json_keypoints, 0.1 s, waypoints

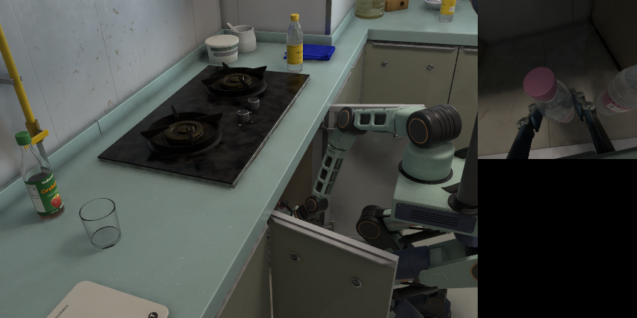R 561 -110 206, 64 5 -76, 8 -100 0, 54. Camera 57 1193 1512, 37 -76 -54, -92 -39 -7
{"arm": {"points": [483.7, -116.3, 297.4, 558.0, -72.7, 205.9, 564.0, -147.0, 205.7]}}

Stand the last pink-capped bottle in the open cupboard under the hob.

{"arm": {"points": [484.5, -115.9, 285.3, 559.6, -76.0, 194.0, 564.7, -143.7, 193.8]}}
